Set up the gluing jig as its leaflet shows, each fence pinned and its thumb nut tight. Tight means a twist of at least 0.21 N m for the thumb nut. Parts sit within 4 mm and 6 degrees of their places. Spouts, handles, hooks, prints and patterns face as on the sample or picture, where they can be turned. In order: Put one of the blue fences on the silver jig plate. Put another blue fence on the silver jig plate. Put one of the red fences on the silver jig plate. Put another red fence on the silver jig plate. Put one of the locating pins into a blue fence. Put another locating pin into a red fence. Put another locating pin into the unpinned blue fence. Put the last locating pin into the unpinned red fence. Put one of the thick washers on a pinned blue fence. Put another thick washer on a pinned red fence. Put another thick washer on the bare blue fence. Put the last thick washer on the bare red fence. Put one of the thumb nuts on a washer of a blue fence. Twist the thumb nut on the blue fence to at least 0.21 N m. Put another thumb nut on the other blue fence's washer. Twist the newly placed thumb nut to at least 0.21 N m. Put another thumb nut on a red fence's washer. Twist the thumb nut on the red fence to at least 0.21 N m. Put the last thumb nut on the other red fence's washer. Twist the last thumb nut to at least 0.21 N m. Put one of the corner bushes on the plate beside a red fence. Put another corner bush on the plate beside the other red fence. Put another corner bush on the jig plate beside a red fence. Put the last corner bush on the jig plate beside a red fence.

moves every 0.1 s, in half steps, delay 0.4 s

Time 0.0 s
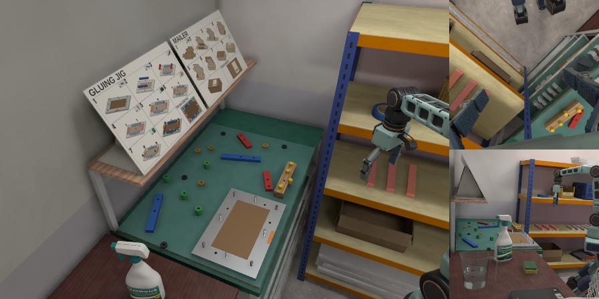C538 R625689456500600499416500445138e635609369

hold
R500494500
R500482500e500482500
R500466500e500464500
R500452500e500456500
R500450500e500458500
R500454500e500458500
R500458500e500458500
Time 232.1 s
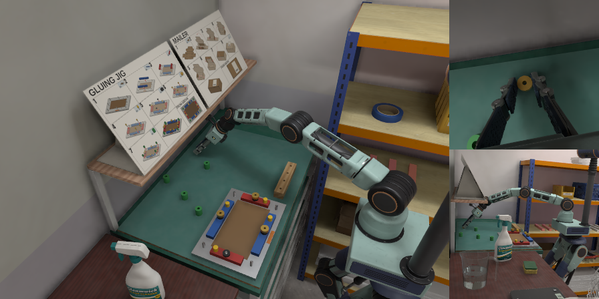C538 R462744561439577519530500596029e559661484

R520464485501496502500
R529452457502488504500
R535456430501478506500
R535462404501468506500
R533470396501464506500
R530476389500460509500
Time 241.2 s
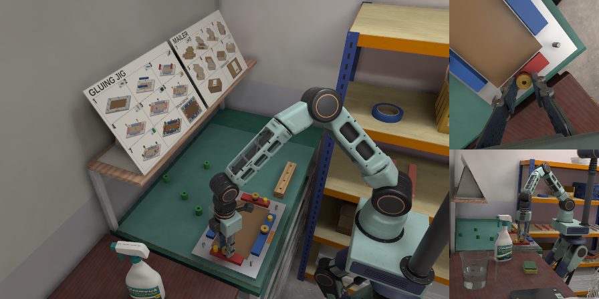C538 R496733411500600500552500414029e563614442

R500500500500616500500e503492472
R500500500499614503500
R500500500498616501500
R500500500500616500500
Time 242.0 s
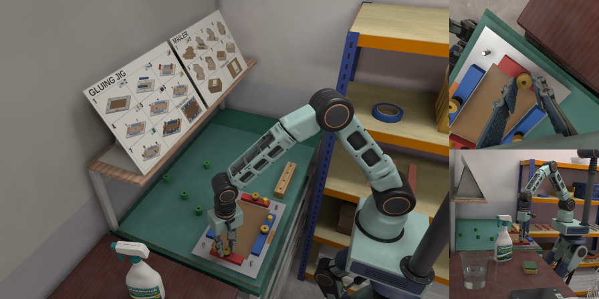C538 R496733411500600500407500463029e564609427

R498500501500612500500
R498500501501598502500e504500479
R498500501501580502500
R498498501500546500500e503500481
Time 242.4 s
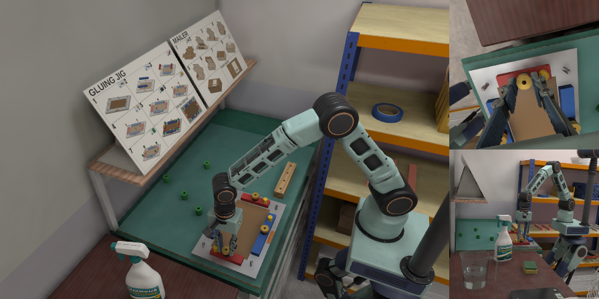C538 R496733411500600500411500546029e565609419

R498498501500516500500
hold
hold
R501498502500474500510
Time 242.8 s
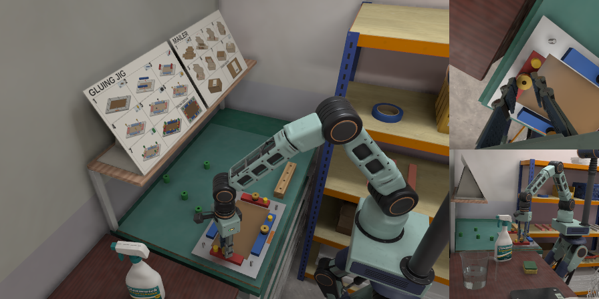C538 R496733411500600500466500594029e565609414

R500496500500444500507
R502496499502420499500
R502498499502404499500
R502498499500394500500
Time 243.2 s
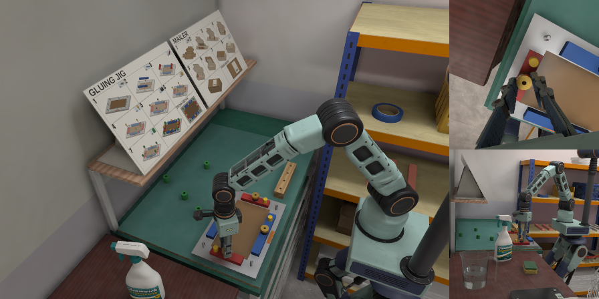C538 R495733411500600500473500596028e565609412

R500498500500390500500
R500498500500390500500
R500500500500390500500
R500502500500390500500
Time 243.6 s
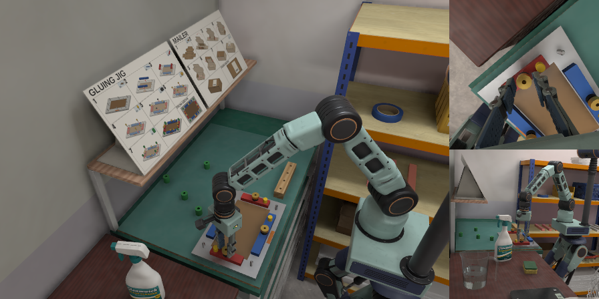C538 R495732411500600501426500567036e565609416

R500500500500390500500e496504537
R500500500502390499500
R501500502502390499500
R502500499500392500500
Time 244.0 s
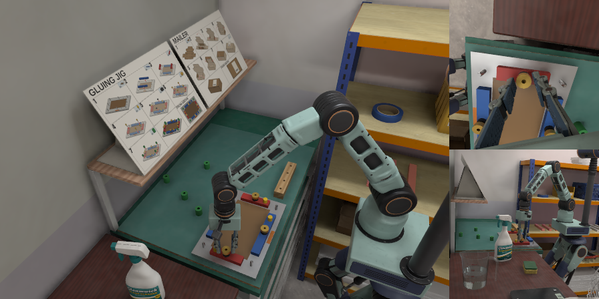C538 R496732411500600500400500492036e565608422

R502500499499392498500
R500500500502392499500e494512537
R498502501502390499500
R501500502500390500500
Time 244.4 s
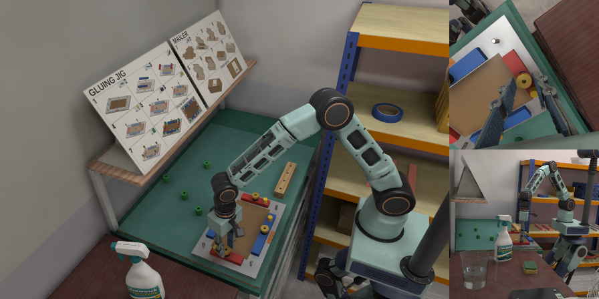C538 R496732411500600501440500420036e565609429

R500500500499392498500
R500500500501392497500
R498500501502392499500
R500500500500390500500
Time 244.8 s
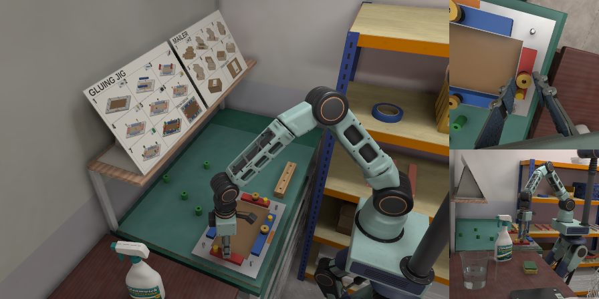C538 R496732411500600501517501402036e564612437

R500502500500392500500e493522540
R500502500502390499500
R500500500502390499500
R500500500499392498500
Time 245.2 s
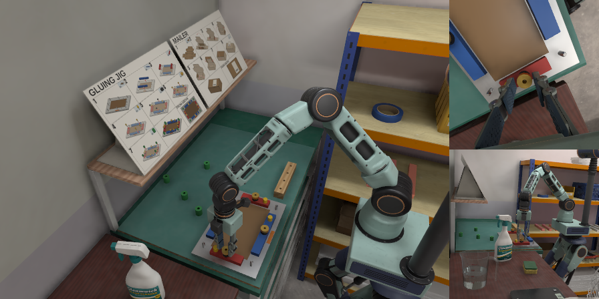C538 R495732411500600500584500446036e563614444

R500502500499390498500
R498504501500392500500e492530536
R499504498502394499500
R500502500502408499500
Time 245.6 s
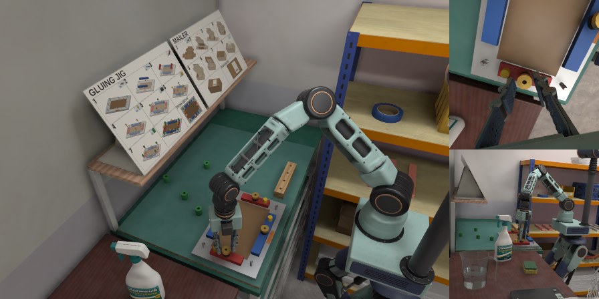C538 R495732411500600501597500524036e561619452

R500502500500426500500
R502502499500456500500
R500500500500486500500
R499500498
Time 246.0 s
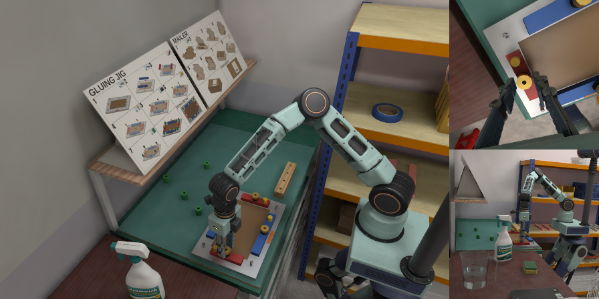C538 R495732411500600500548500588036e560625459

hold
R500500500500506500464
R500500500500526500500
R500500500500552500500e502492490
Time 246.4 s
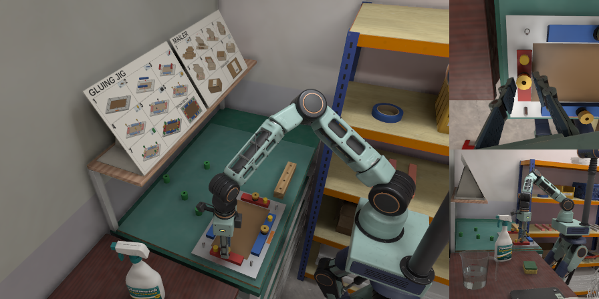C538 R495733411500600500515500599036e559628462

R500500500500578500500
R500500500498596501500
R500500500499608503500
R500500500501610502500
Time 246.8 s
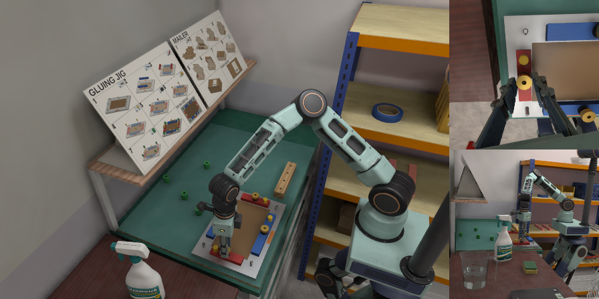C538 R495733411500600500523500597029e559627461

R500500500500610500500
R500500500500610500500e504478470
R500500500501610502500
R500500500501610502500
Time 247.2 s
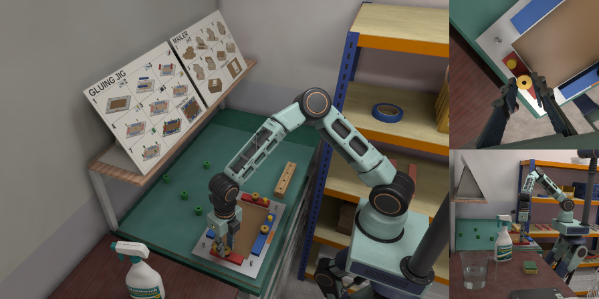C538 R495733411500600500579500561029e560622456

R500500500499610503500
R500500500499610503500
R500500500500610500500
R498500501500610500500
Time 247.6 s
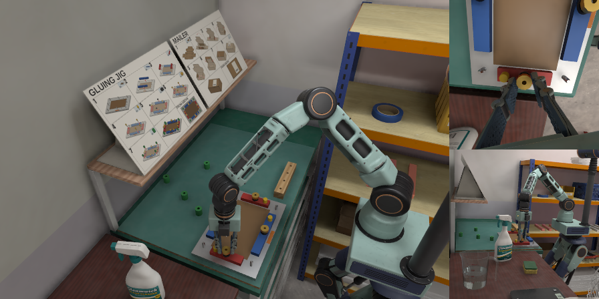C538 R496733411500600500599500484029e561617448

R498500501500612500500e504490468
R498500501501610502500
R498500501501610502500
R498500501501610502500
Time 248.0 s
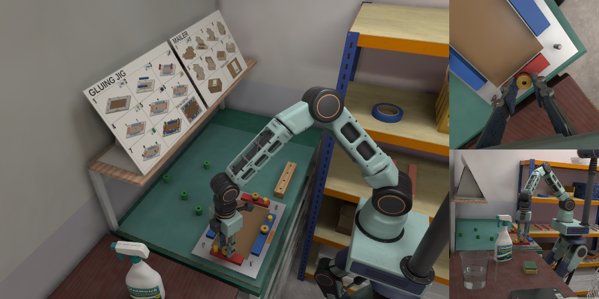C538 R496733411500600500555500417029e563613440

R498500501500610500500
R498500501498608501500
R498500501499612503500
R498500501501610502500e505494472
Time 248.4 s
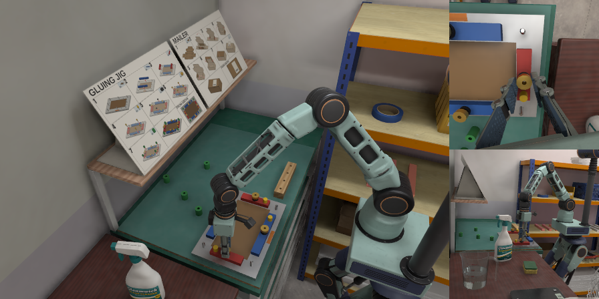C538 R496733411500600500476500403029e564611433

R498500501501610502500
R498500501500612500500
R498500501500612500500
R500500500501610502500
